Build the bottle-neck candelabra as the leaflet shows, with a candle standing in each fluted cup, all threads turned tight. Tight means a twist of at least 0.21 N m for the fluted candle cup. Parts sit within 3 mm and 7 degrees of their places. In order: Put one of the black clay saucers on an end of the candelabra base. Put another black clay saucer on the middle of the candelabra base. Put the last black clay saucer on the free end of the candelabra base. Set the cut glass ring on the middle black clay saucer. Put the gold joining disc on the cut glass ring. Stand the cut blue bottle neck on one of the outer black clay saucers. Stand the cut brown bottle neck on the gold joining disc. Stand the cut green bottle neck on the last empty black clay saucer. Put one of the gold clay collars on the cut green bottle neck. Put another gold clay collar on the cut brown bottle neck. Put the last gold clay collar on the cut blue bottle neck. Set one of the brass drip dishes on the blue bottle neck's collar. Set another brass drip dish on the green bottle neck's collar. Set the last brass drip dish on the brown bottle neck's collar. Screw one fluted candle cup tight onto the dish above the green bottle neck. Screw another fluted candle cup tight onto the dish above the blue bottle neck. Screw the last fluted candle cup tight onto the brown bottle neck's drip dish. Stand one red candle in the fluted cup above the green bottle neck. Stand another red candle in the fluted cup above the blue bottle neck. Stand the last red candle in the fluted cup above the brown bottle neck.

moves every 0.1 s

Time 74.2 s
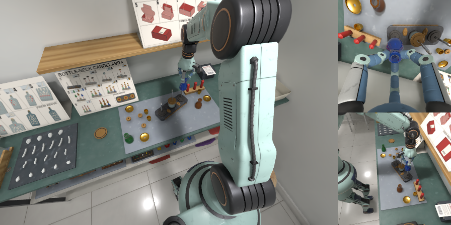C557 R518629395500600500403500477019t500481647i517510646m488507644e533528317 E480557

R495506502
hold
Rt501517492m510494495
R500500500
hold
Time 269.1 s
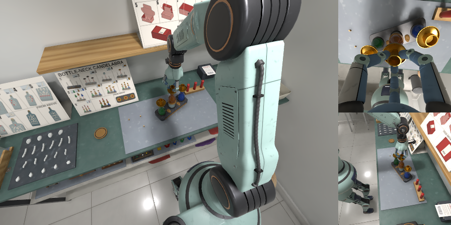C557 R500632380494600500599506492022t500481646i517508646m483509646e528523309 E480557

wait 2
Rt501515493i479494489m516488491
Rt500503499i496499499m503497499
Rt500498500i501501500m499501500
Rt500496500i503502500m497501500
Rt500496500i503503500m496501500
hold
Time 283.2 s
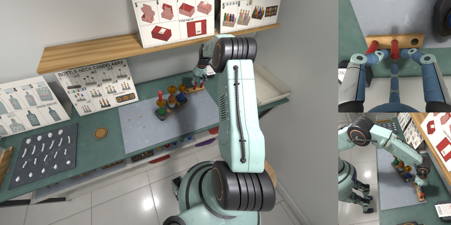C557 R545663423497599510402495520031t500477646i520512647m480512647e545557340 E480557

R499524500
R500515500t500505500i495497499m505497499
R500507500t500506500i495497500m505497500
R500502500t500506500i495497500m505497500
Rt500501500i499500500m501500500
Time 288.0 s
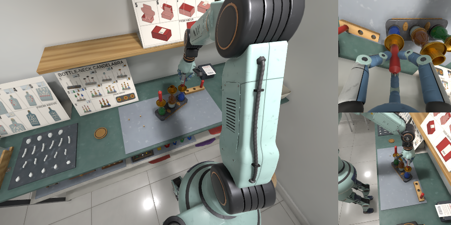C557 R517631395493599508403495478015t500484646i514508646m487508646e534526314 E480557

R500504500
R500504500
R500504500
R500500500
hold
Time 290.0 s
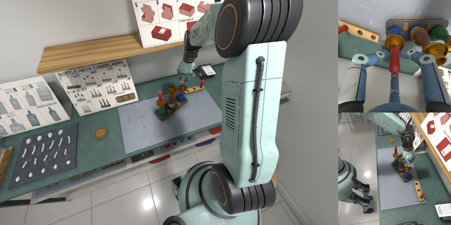C557 R517631395493599508403495478028t500478646i519511646m481511646e534526315 E480557

R501480500
R503469501
R507469503i501500500
R510477505m499500500
R515490510
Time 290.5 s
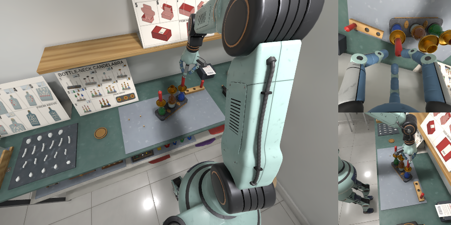C557 R521618397493599508403495478031t500477646i521512646m480512646e536523311 E480557

R520503515
R527513521
R532518528501500499500
R534523532
R533526532501500499500
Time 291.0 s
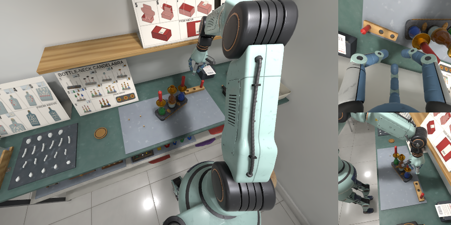C557 R537627411494599508403496478032t500477646i521512646m479512646e541532322 E480557

R533529530501500498500
R532532527502500498500
R531536524
R529538523
R526538520
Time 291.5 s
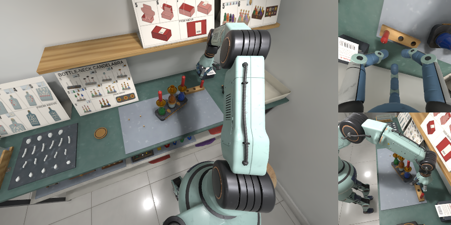C557 R553646425495599509403497478032t500477646i521512646m479512646e549550336 E480557

R522536516
R515529510
R507519505
R502510502
hold
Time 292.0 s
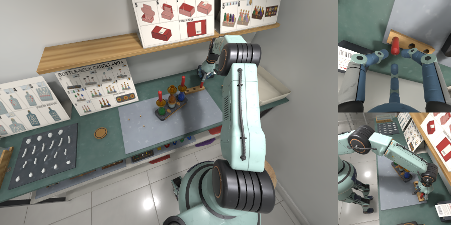C557 R559657429495599510403498478032t500477646i521512646m479512646e553562342 E480557

hold
hold
R500506499
R501513499
R501522499500501499500
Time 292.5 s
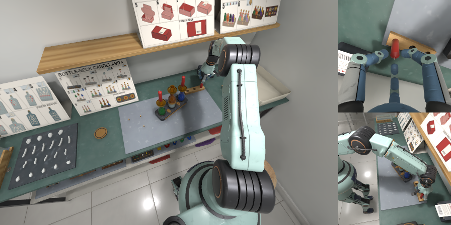C557 R559661428496599510402498478032t500477646i521512646m479512646e553563342 E480557

R501527499t500504500i496498500m504498500
R500523500
R500516500t500504500i496498500
R500508500t500504500i496497500m504498500
Rt500504500i496497500m504498500
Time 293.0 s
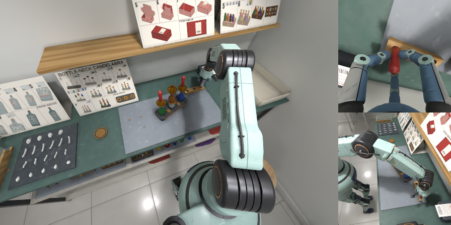C557 R559670428496599510402499479021t500482646i516509647m484510646e553568344 E480557

Rt500504500i496497500m504498500
Rt500500501i499500500m504498500
Rt500504498i494497497m505497497
Rt500509495i488493493m511493493
Rt500511494i485492491m513492492
Rt500508496i489494494m510494495
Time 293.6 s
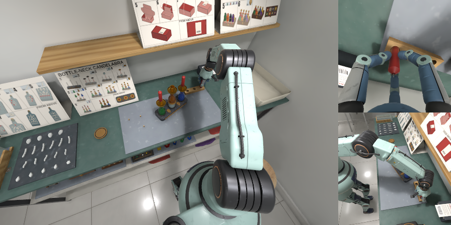C557 R559670428496599510402499479016t500484646i514508646m486508646e553568344 E480557

hold
hold
R500493500
R500486500
R499481499
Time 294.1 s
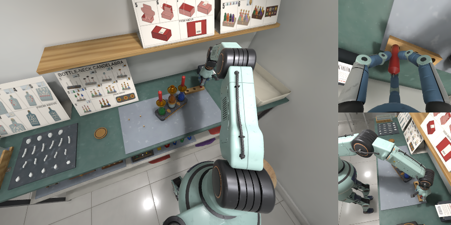C557 R559667428496599510402499479016t500484646i514508646m486508646e553566343 E480557

R498479497
R492475490
R485470483
R480465476
R478462472t500509496i488492494m511493494
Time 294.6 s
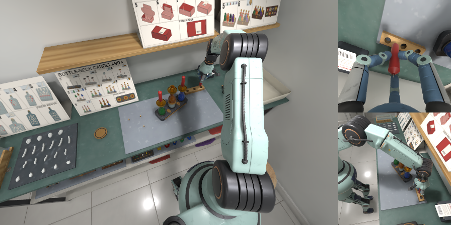C557 R554652421497599511402499479016t500484646i514508646m486508646e549551336 E480557

R477461470t500511495i487491493m513492493
R477461470t500512494i485490491m515492491
R477461469
R478461469i485491491m514492492
R476462470
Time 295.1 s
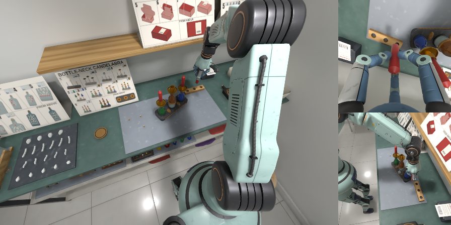C557 R542631405497599511402499479015t500484646i514507646m487508645e543529319 E480557

R475463470
R471465470
R468468472499499500500
R462474474
R456481477
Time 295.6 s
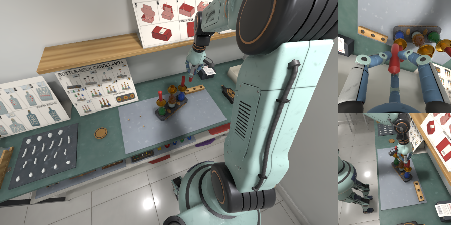C557 R525613389497599511402499478015t500484646i514507646m487508645e537517302 E480557

R452488480
R452494483
R459500487
R470505492
R482508496
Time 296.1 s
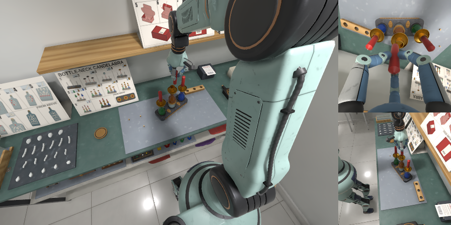C557 R502611380497599510402500478015t500484646i514507646m487508645e531515297 E480557

R493508499
R499505500
hold
hold
R500501500
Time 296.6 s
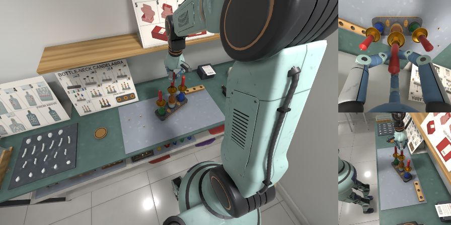C557 R500613380497599510402499478015t500484646i514507646m487508645e530516297 E480557

R500503500499500500500m513491493
R499504500498500500500
R499505501498500499500
R499505501
R500505500499500500500
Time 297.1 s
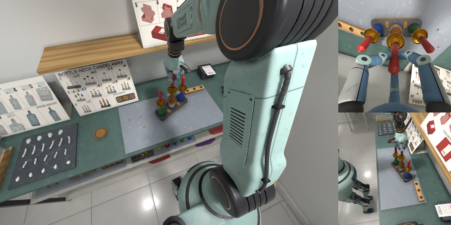C557 R500615380498600508402499478016t500484646i514508646m486508646e529517299 E480557

R500505500
R500505500
R500505500
R500505500
R500504500
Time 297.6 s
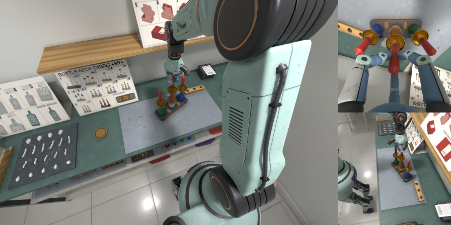C557 R500618380497600507402499478015t500484646i514508646m486508646e529518301 E480557

R500504500
R500505500
R500505500
R500505500
R500505500
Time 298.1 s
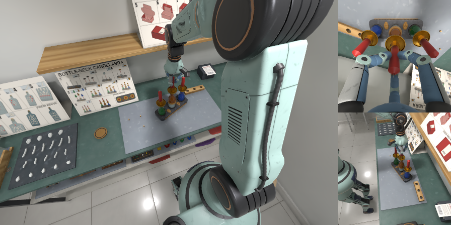C557 R500621380497600507402499478015t500484646i514508646m486508646e529518302 E480557

R500500500
hold
Ri486490491
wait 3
Ri487491492
Rt500505498i493495497m506496497
Rt500499500i501500500m499500500
Rt500498500i502501500m498501500
